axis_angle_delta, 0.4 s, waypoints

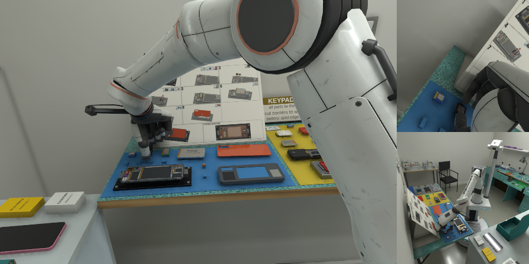R 704 -333 7, 2 -7 -100, 46 -88 7, 8, tips 24 46 155, 25 88 157, 9 61 105, -14 57 94, -30 55 85. Camera 199 216 378, 47 -79 -39, -87 -48 -6

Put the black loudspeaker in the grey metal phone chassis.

position: 0.1 0.0 0.0; rotation: -0.52 -0.09 0.85 0.1; gripper: 0.0; thumb: 0.0 0.6 0.0; index: 0.0 -0.5 0.0; middle: 0.0 0.0 -0.1; ring: 0.0 0.0 -0.1; little: 0.0 0.0 0.0
